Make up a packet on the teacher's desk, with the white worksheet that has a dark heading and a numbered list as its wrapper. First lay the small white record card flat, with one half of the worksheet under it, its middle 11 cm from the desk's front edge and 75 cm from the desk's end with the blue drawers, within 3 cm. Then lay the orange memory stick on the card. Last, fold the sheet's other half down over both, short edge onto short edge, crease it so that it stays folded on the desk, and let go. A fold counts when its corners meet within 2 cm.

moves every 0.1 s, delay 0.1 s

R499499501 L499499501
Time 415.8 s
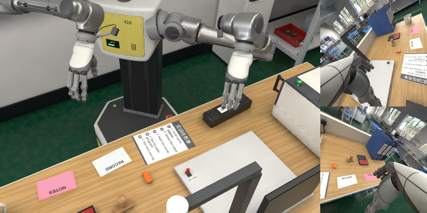C545 R438670446500600500471500404104t509490633i525612635m507613635r489613631e366622508 L556676442500600500529500596104t509510633i525388635m506387635r489387631e605681520

L495502501
L487508500
L476516499
L465524498499500500500
R499499502 L458529497
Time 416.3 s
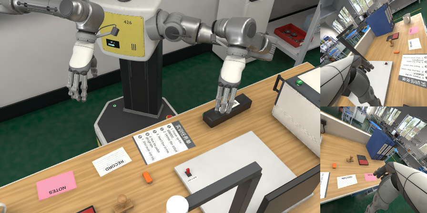C545 R438670446500600500471500404104t509490633i525612635m507613635r489613631e366622508 L548682441500600500529500596104t509510633i525388635m506387635r489387631e605681519

L454531497
L454531497499499501500
L454531497
L454532496e492491479
L455532496e487509469
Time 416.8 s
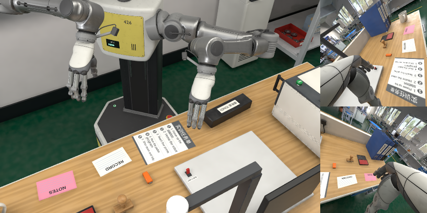C545 R438670446500600500471500404104t509490633i525612635m507613635r489613631e366622508 L524699439501600500527500596104t509510633i525388635m506387635r489387631e602673512

L455532496498500501500e480529460
L454531496
L454531496
L457530497499500501500
L464532498
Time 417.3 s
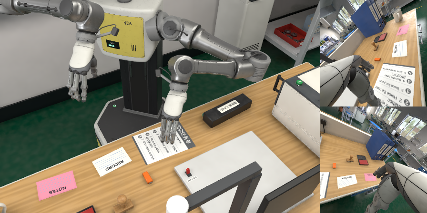C545 R438670446500600500471500404104t509490633i525612635m507613635r489613631e366622508 L502716436500600499527501596104t509510633i525388635m506387635r489387631e589691492

L473532499
L483527500
L490520500
L495511501
L498504501
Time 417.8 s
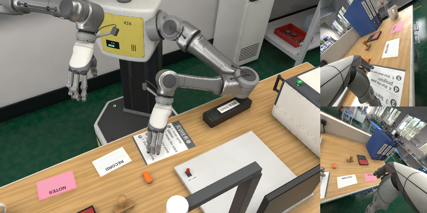C545 R438670446500600500471500404104t509490633i525612635m507613635r489613631e366622508 L493729435500600499527501596104t509510633i525388635m506387635r489387631e582702487

L499500501
hold
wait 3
L499497502
hold
hold
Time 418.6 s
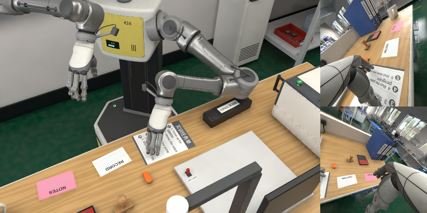C545 R438670446500600500471500404104t509490633i525612635m507613635r489613631e366622508 L493729436500600498527502596104t509510633i525388635m506387635r489387631e582703488

hold
L500501501
L500503501
L499505501499500500500
L499506501
L499506502
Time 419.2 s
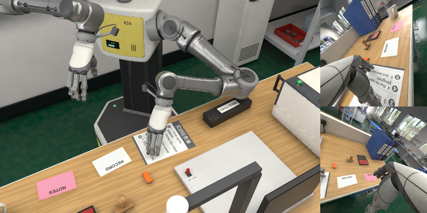C545 R438670446500600500471500404104t509490633i525612635m507613635r489613631e366622508 L493731435500600498527502596104t509510633i525388635m506387635r489387631e582704488

L500505501
L500503501500499500500
L500501502500498500500
L500500503500495500500
L501500504500491500500
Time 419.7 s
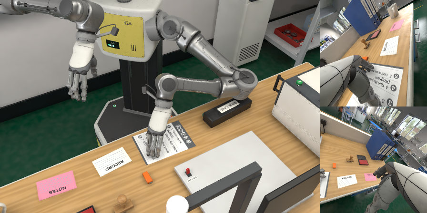C545 R438670446500600500471500404104t509490633i525612635m507613635r489613631e366622508 L493732436499600498525502597104t509510633i525388635m507387635r489387631e582706488

L501500505499488500500
L501500505499487500500
L501500505500486500500
L501500506500486500500
L501500506500486500500
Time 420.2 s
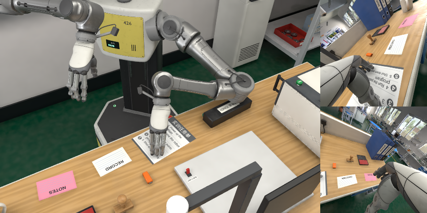C545 R438670446500600500471500404104t509490633i525612635m507613635r489613631e366622508 L494732437499600498503502600104t509511633i525388635m507387635r489387631e577709485

L501501505500487500500
L501503503501490500500e491503494
L502502498500501500500
hold
hold
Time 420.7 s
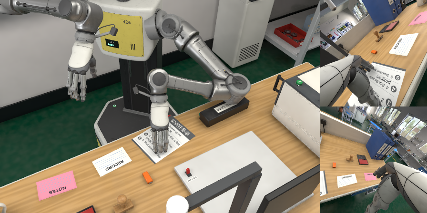C545 R437670447500600500471500404104t509490633i525612635m507613635r489613631e366623508 L494731438500600496492504600104t509510633i525388635m506387635r489387631e576710485

hold
L502502499
L503501499
Le503493499
L502501500e504488498
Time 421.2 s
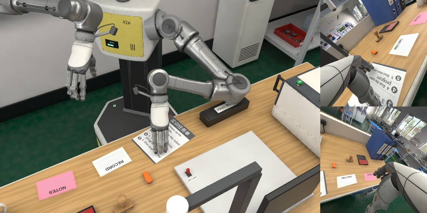C545 R437670447500600500471500404104t509490633i525612635m507613635r489613631e367623508 L495731438500600496492504600104t509510633i525388635m506387635r489387631e576710485

Le503485497
R498497504
L498498503
L499499501
hold
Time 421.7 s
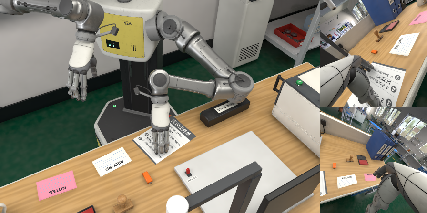C545 R438669446500600500471500404104t509490633i525612635m507613635r489613631e366622508 L495732438500600497492503600104t509510633i525388635m506387635r489387631e577705484

L500499501
hold
L499499502
L499500501500499500500
L499500502500497500500
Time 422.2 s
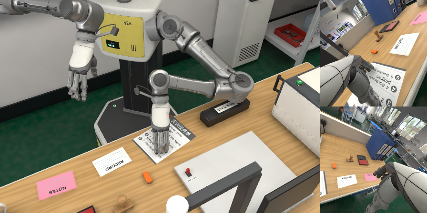C545 R438669446500600500471500404104t509490633i525612635m507613635r489613631e366622508 L495732438500600497492503600104t509510633i525388635m506387635r489387631e578705484

L499499503500493500500
L499499505500489500500e491500491
L499499505500489500500e491494490
L500499504500492499500e494493492
L500499502500495499500e497496495
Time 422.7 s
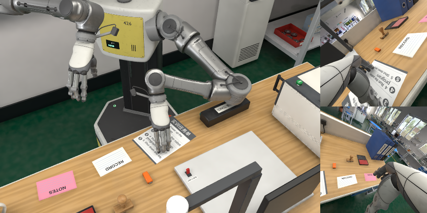C545 R438669446500600500471500404104t509490633i525612635m507613635r489613631e366622508 L495732440500600497476503597104t509510633i525388635m506387635r489387631e574705480

hold
hold
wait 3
L499500502
hold
hold
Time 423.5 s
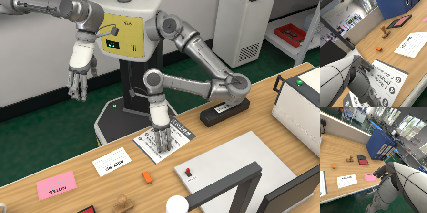C545 R438669446500600500471500404104t509490633i525612635m507613635r489613631e366622508 L495732440501600497475503597104t509510633i525388635m506387635r489387631e574704480

hold
L499500501e502498500
Le502493499
L499500501500499500500e502491498
L499500502500497500500e499491496
L499500503499492500500e496492493
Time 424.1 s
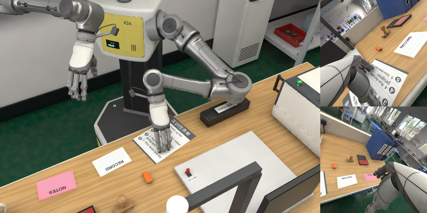C545 R438669446500600500471500404104t509490633i525612635m507613635r489613631e366622508 L495732440501600497474503597104t509511633i525388635m506387635r489387631e574702479

L499500504499489500500t500499500e491490490
L498500504500489500500e492490490
L499499503500491500500e493491492
hold
L500500502499498500500
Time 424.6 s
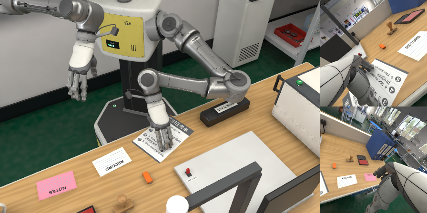C545 R438669446500600500471500404104t509490633i525612635m507613635r489613631e366622508 L495732441501600497459503591104t509510633i525388635m506387635r489387631e571696475

hold
L499499501
Lt500499500
L499493501e498491497
L499486501e500484496
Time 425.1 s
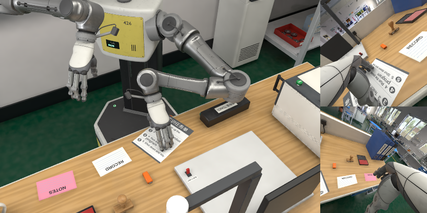C545 R438670446500600500471500404104t509490633i525612635m507613635r489613631e366622508 L495732441501600497458503591104t509510633i525388635m506387635r489387631e571696475

L499481501e500481496
L499482501t500501500e500484497
L500488501e499490498
L500494501
hold
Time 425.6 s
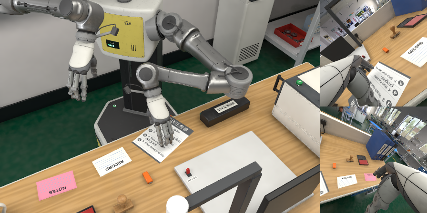C545 R438670446500600500471500404104t509490633i525612635m507613635r489613631e366622508 L495725441501600497458503591104t509510633i525388635m506387635r489387631e571688474

hold
hold
Li499500500m500507500r500502500
Li496500500m499535493r499521500
Li493500499m499558470r499555485
Li493500499m500553451r500563458
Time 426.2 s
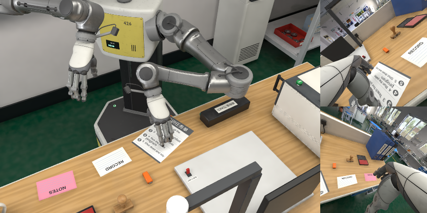C545 R438670446500600500471500404104t509490633i525612635m507613635r489613631e366622508 L495725441501600497458503591088t509510633i521388635m505424626r488413630e571688474

Lm502528459r501544444
Lm501508478r502515457
Lm500502492r501502481
Lm500501494r501500494
Lr500500498
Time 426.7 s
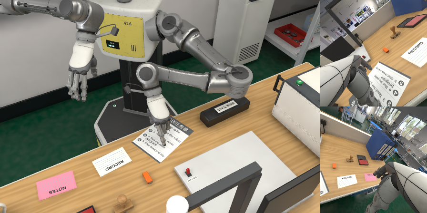C545 R438670446500600500471500404104t509490633i525612635m507613635r489613631e366622508 L495725441501600497458503591074t509510633i517388634m506453582r489457572e571688474

hold
L497499500t501495501i500508502
L491498496t501492501i499511502e490498493
L481497490t502489501i500509501e482491486
L469495481499499501500t502490500i500505500e473479479
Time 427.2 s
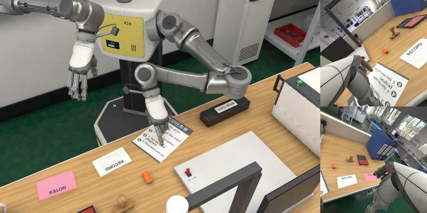C545 R438669446500600500471500404104t509490633i525612635m507613635r489613631e366622508 L491725439501600497458503590061t510502634i516398636m507453580r489457571e568687471

L459495475499499503500t500496500i500504500e466472476
L455496472497497506500i500501500e465471478
L455498472496495509500t500492501i500510501m500500499r500500499e466473481
L455500472495494511500t500498500i500501500m500500501r500501500e467485483
Re501500498 L456501473495495511500t500496500i500504500m500499500r500500499e467501486
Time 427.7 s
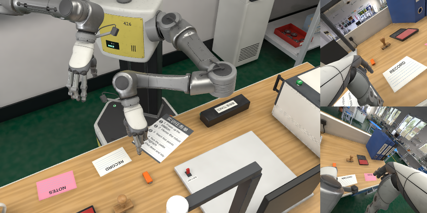C545 R438669446500600500471500404104t509490633i525612635m507613635r489613631e367622508 L468724424491599492451502587048t511493635i516406636m507453580r489457571e549674460

L461506476495496510500t500489500i501511500m500500497r500499498e469513488
L467508480496496508500t500499500i500502500m500500499r500499500
L478509487t499505499i500495499m500500501r500500501
L487508493t499508499
L495505498499500501500
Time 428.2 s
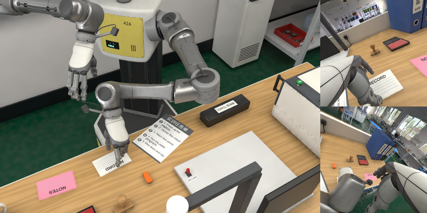C545 R438670446500600500471500404104t509490633i525612635m507613635r489613631e367622508 L454728415481597487447501585048t511493634i516405636m507453580r489456571e538678456

hold
hold
hold
L499500501
L499504501
L498508501
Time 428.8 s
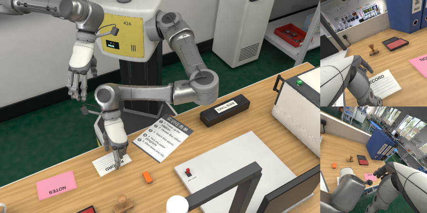C545 R438670446500600500471500404104t509490633i525612635m507613635r489613631e367622508 L453729414481597487447501584052t511495634i516403635m507453580r489456571e537680456

L497510501499500501500
L497509501
L499507501
hold
L499506501
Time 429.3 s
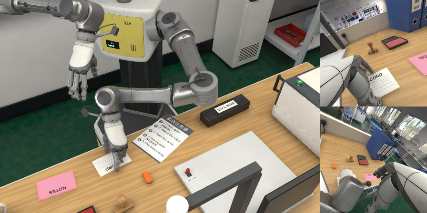C545 R438669446500600500471500404104t509490633i525612635m507613635r489613631e367622508 L452732414479597486447501585051t511495633i516403635m507453580r489456571e537682456

Lt501496498i500504499
Lt501495500i500504501
Lt501490500i500508501m500500498r500500498
L500506500t501489499i500509500m500500496r500500497
L500507500499500499500t501489499r500500497
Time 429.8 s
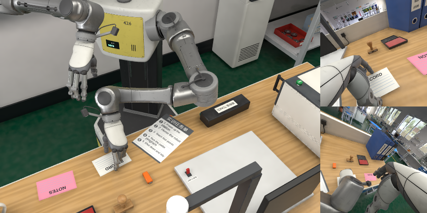C545 R438669446500600500471500404104t509490633i525612635m507613635r489613631e367622508 L452732415479597487447500585048t511493633i516407636m507453579r489456570e537682456

Lt500491499m500500497r500500497
Lt500495500i500503500m500500497r500500497
hold
Lt500496500m500500497r500499497
hold
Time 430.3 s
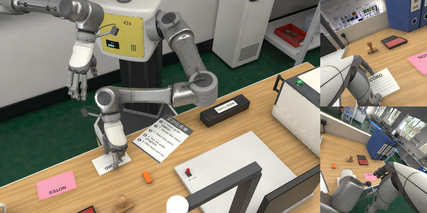C545 R438669446500600500471500404104t509490633i525612635m507613635r489613631e367622508 L452732415479597486447500585040t513488632i516411635m507453574r489456565e537682456

L501506500t500496500m500500497r500499498
hold
Lt500496500m500499498r500499498
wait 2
L500500500
hold
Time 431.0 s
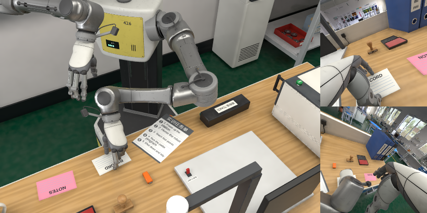C545 R438669446500600500471500404104t509490633i525612635m507613635r489613631e367622508 L452732414479597487447500585039t513487632i516412635m507452570r489454562e537682456

L502495501499502500500t500496500
L505488503499505500500t499497500
L509482505500509500500t499498500
L513482507500514500500t499499500
L517488508500517500500t499499500
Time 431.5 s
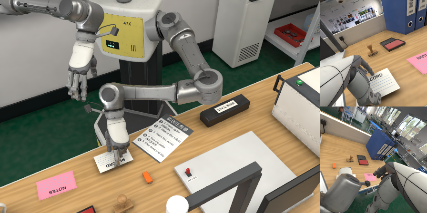C545 R438669446500600500471500404104t509490633i525612635m507613635r489613631e367622508 L455727415478597488455501589036t513484632i516413635m507452570r489454562e541680457

L521494508500519500500t499499500
L522498509500520500500t499499500e540491518
L521499510500520500500t499499500
L521499510500519500500t499499500
L521499509500519500500t499499500
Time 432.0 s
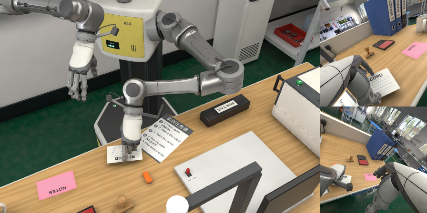C545 R438669446500600500471500404104t509490633i525612635m507613635r489613631e366622508 L465726420476597496488501599036t513484632i516413635m507452570r489454562e560675465

L521500509501519500500t499499500
L521499509500519500500
L521499509500519500500t499499499
L521499509500520500500t499499499
L521500509501520500500t499499500
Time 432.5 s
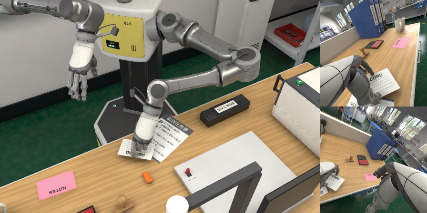C545 R438669446500600500471500404104t509490633i525612635m507613635r489613631e366622508 L476726424477597504522501597036t513484632i516413635m507452570r489454562e577670477

L521500509501519500500t499499500
L521499509501519500500t499499500
L520500509500519500500t499499500
L518503508500517500500t499499500
L515507506501515500500t499499500
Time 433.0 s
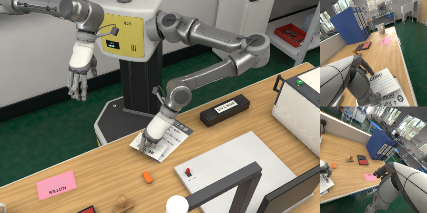C545 R438669446500600500471500404104t509490633i525612635m507613635r489613631e366622508 L488727429480597512557501582036t513484632i516413635m507452570r489454562e588662490

L510509505501512500500t499499500
L506509503500508500500t499499500
L503508503500504500500t499499500
L501505502t499499500
Lt499499500
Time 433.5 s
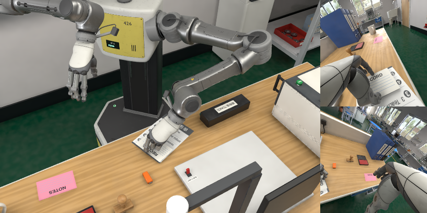C545 R438670446500600500471500404104t509490633i525612635m507613635r489613631e366622508 L492731430482597515567501574036t513484632i516413635m507452570r489454562e589662492

Lt499499500
Lt499499500
Lt499499499
Lt499499500
L499498501
L499497501t500500501i500500501
L499497501t500501501i500499501
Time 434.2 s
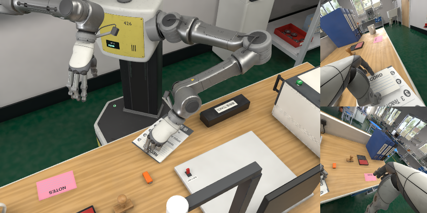C545 R438670446500600500471500404104t509490633i525612635m507613635r489613631e366622508 L492731430482597515567501574036t513484632i516413635m507452570r489454562e589662492

L500497501t500502501i500498501
L500497501t499504501i500496500m500500502r500501501
L499496501t499505499i500495498m500501510r500502510e499496499
L499493499t500501494i500500494
L498490495500501500500t502496491i500505491m500501507
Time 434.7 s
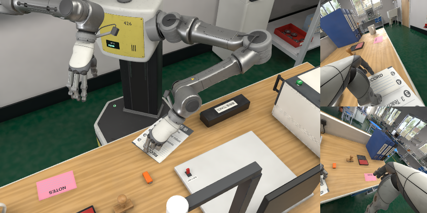C545 R438670446500600500471500404104t509490633i525612635m507613635r489613631e366622508 L492730430482597515567501574042t512488633i516409635m507453576r489456567e588660492

L497488487500502500500t502492490i500509490
L496488478500504500500t502490494i500509493
L495491470500508500500t502491497i501509497
L495495466500511500500t499501503i500501501m500500499r500500499
L495497464499513500500t499507503i500501500m500499500r500501500
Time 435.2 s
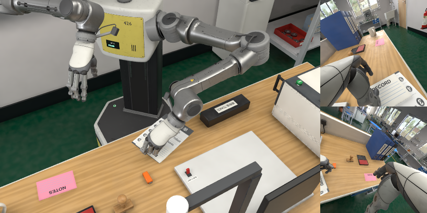C545 R438670446500600500471500404104t509490633i525612635m507613635r489613631e366622508 L490725420483597517573501568023t515477622i517422624m507453580r489456571e582661484

L494498464499514500500t499504499i500502499m500500501r500501500
L494499466499514499500t501498497m500500501r500500501
L494500468500513499500t501495498
L495502473500510500500t501495499i500501500
L497505480499506500500e477510482
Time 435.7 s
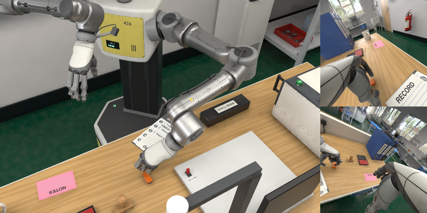C545 R438670446500600500471500404104t509490633i525612635m507613635r489613631e366622508 L488725401487597521587501549025t515479622i517424623m507453581r489457572e568669470

L498506488t500499500i500500501r500500499
L499504493t500498500i500503500m500500499
Lt500499500i500501500
Li500501500
L499499501t500498500i500499500
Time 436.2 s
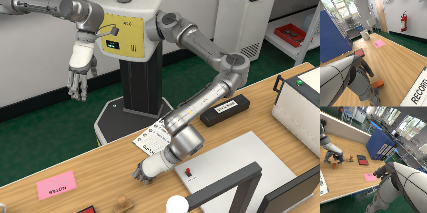C545 R438669446500600500471500404104t509490633i525612635m507613635r489613631e366622508 L487728396488597521589501546021t515476622i517425624m507453580r489457571e564670468

Lm500500501
hold
L499502501
L499505502500499500500
L498509502500497500500
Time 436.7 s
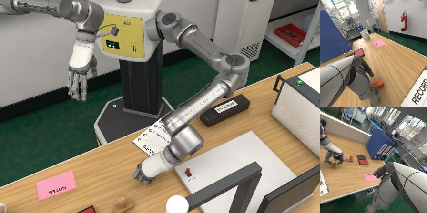C545 R438670446500600500471500404104t509490633i525612635m507613635r489613631e366622508 L487729396488597521589501546020t516474622i517424624m507453581r489457571e564671468

L498511502500497500500t500499500i500502500
L498510502500497500500t501495500i501505500
L498507501t501492500i501508500
Lt502490500i501510500
Lt500498499i500502499m500500499
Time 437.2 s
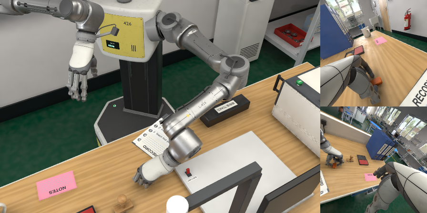C545 R438670446500600500471500404104t509490633i525612635m507613635r489613631e366622508 L486734396487597521587501550011t517468622i518430624m507453581r489457571e565672468

Lt500495499i500505498m500500497r500500498
Lt500493498i501507497m500500496r500500497
Lt500493498r500500497
L500499502500499500500t500493498i501507498m500500497r500500497
Lt500493498m500500497r500500497
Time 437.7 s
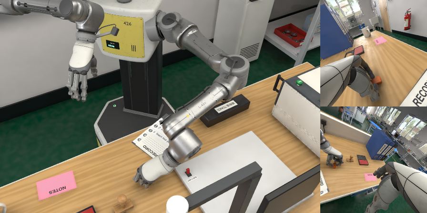C545 R438670446500600500471500404104t509490633i525612635m507613635r489613631e366622508 L486734396487597521587501550006t517465622i518434623m507453577r489457568e565673468

Lt500493498m500500497r500500497
Lt500493498m500500497r500499497
L499499501
R499497502 L499497501t500493498m500500497r500499497
R499491502e501494498 L499490501e496492498
